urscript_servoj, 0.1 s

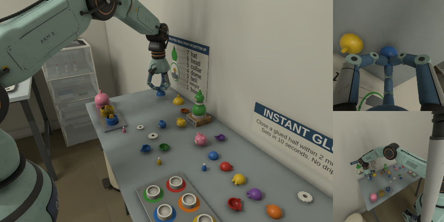R joints -32 53 58 -6 61 -70, 531 351 845, 0 -1 -100, -25 97 -1, 3, tips 0 -10 131, 8 5 132, -8 5 132. Torso joints 239. Base. Camera 145 -501 1239, 38 79 -47, 89 -45 -4
servoj([-0.5668, 0.9212, 1.0200, -0.1085, 1.0684, -1.2133])
rq_move(250)
set_thumb([0.000, -0.010, 0.131])
set_index([0.008, 0.005, 0.132])
set_middle([-0.008, 0.005, 0.132])
set_torso([0.239])
set_base([0.000, 0.000, 0.0000])

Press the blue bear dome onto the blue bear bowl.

servoj([-0.5755, 0.8203, 1.1730, -0.1130, 1.0193, -1.1976])
rq_move(255)
set_thumb([0.000, -0.006, 0.129])
set_index([0.000, 0.000, 0.126])
set_middle([0.000, 0.000, 0.126])
